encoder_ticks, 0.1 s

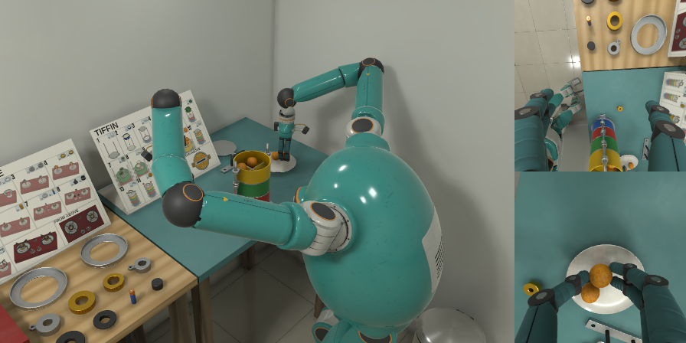R joints 101 106 -94 121 98 -72 -66, 377 -408 905, -1 -1 -100, -19 98 -1, 27, tips 0 -23 145, 12 21 147, -12 21 147. L joints 126 71 -75 96 -64 105 31, 464 203 1149, 1 0 -100, 90 -43 1, 126, tips 0 75 146, 12 -74 147, -12 -74 147. Torso joints 439. Base. Camera -191 1120 1945, 34 -75 -57, -91 -41 0
3199,3253,977,3421,3162,1228,1292,27,0,-23,145,12,21,147,-12,21,147,3486,2856,1199,3140,1315,3240,2406,126,0,75,146,12,-74,147,-12,-74,147,439,0,0,2048

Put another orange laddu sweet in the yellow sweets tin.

3242,3235,1025,3443,3194,1158,1452,13,0,-19,144,12,18,146,-12,17,146,3485,2856,1199,3139,1314,3240,2404,126,0,75,145,12,-73,147,-12,-74,147,439,0,0,2048
